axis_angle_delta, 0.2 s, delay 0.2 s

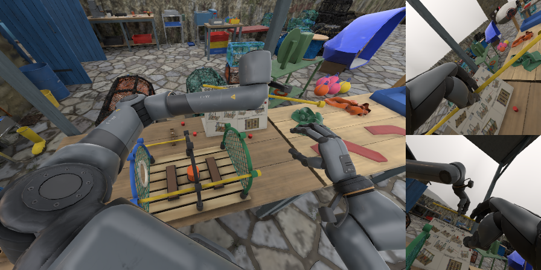R 471 -113 345, 63 59 -50, 48 21 85, 48, tips 17 14 123, 26 79 125, 6 79 125, -15 78 121. L 647 37 377, 35 0 -94, -93 5 -35, 5, tips 17 -35 123, 24 -57 125, 6 -55 124, -13 -52 121. Base. Camera 122 32 657, 61 28 -74, 42 -91 0

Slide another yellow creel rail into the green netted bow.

right position: 6.2 -0.1 3.3; rotation: -0.28 -0.15 -0.95 17.8; thumb: 0.0 -0.1 0.0; index: 0.0 0.0 0.0; middle: 0.0 0.0 0.0; ring: 0.0 0.0 0.0
left position: 1.0 -2.7 0.1; rotation: 0.19 -0.79 -0.59 3.8; gripper: 0.0; thumb: 0.1 -1.9 -0.7; index: -0.1 1.0 -0.4; middle: 0.0 0.6 -0.3; ring: 0.0 0.3 -0.1
base: 0.0 0.0 0.0
